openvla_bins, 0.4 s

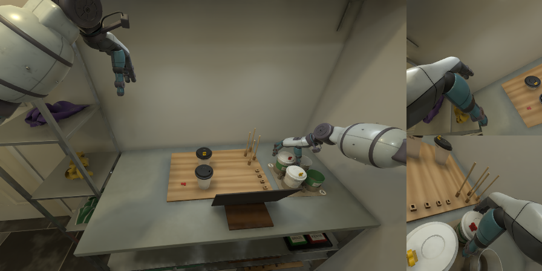R 471 130 914, 2 80 60, -67 -43 60, 109, tips 21 -7 154, 34 123 155, 9 123 155. L -277 -185 576, 0 81 58, 12 58 -81, 119, tips 22 14 152, 30 -130 154, 6 -130 154. Base. Camera 747, 0 -81 -58

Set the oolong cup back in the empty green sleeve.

126 110 114 128 128 128 234 128 128 128 128 128 128 128 128 128 128 128 128 128 128 128 255 128 128 128 128 128 128 128 128 128 128 128 128
